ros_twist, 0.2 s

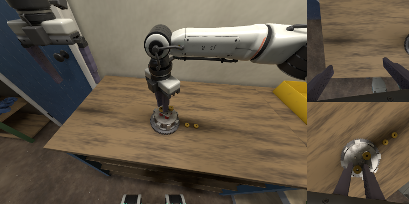R 448 -41 122, 8 -11 -99, -82 -58 0, 26. L 463 269 252, 0 0 -100, 0 -100 0, 128. Base. Head 0 46. Camera 151 0 455, 70 0 -72, 0 -100 0

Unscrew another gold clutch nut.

right_twist: {linear: {x: -0.010, y: 0.001, z: 0.000}, angular: {x: 0.08, y: 0.05, z: -2.24}}
right_gripper: {position: 0.026}
left_twist: {linear: {x: 0.000, y: 0.000, z: 0.000}, angular: {x: 0.00, y: 0.00, z: 0.00}}
left_gripper: {position: 0.128}
cmd_vel: {linear: {x: 0.000, y: 0.000}, angular: {z: 0.00}}
head: {pan: 0.00, tilt: 0.00}
